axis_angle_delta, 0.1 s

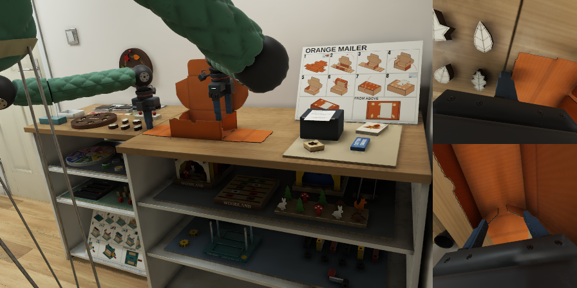R 797 -147 78, 3 0 -100, 100 7 3, 76. L 780 205 12, 0 0 -100, 7 -100 0, 0. Base. Camera -278 -783 400, 80 51 -33, 50 -86 -9

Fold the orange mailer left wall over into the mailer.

right position: -0.2 0.0 -1.0; rotation: 0.38 0.92 -0.04 0.6; gripper: 7.7
left position: 0.0 -0.3 -0.1
base: 0.0 0.0 0.0
